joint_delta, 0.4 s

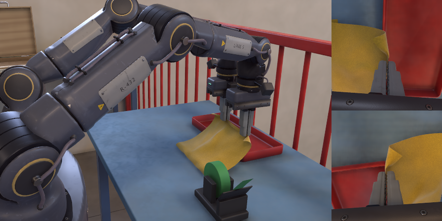R joints -26 67 -10 43 -9 78 -66, 621 5 100, -1 0 -100, -100 0 1, 2. L joints -4 57 16 55 -34 77 -66, 624 122 102, 0 0 -100, 100 0 0, 2. Torso joints 530. Base. Camera 117 -747 474, 32 89 -34, 94 -34 0

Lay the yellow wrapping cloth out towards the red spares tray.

R518543502490498461496498 L511544490493492456499498 B500500500
